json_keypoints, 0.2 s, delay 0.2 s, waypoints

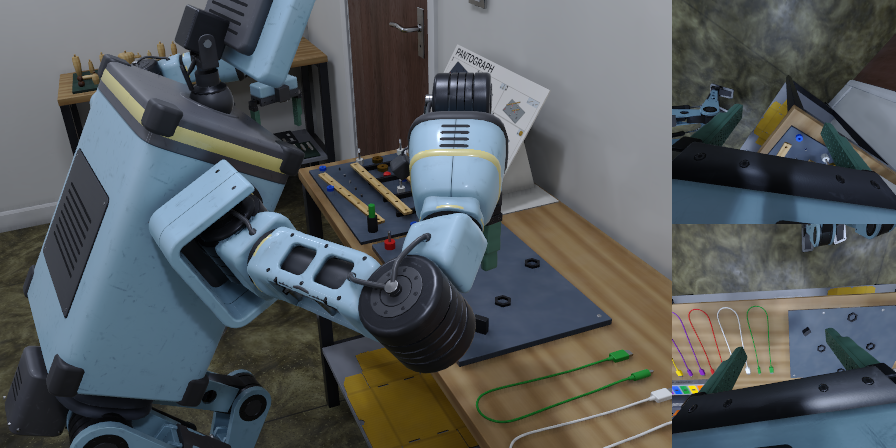R 349 -384 231, 0 -1 -100, 0 100 -1, 110. L 440 500 114, -1 1 -100, 98 19 -1, 110. Base. Camera -176 -1082 744, 38 79 -48, 88 -47 -8
{"right": {"points": [348.6, -382.9, 350.8, 348.9, -448.5, 231.1, 349.0, -318.5, 230.4]}, "left": {"points": [441.7, 498.9, 233.9, 504.0, 512.4, 113.2, 376.4, 487.2, 114.6]}, "base": [0.0, 0.0, 0.000]}

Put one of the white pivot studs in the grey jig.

{"right": {"points": [349.1, -383.8, 350.6, 349.0, -448.7, 230.6, 349.1, -318.7, 230.7]}, "left": {"points": [441.7, 499.3, 234.0, 503.9, 512.6, 113.2, 376.6, 486.5, 114.8]}, "base": [-9.0, -12.2, -0.222]}
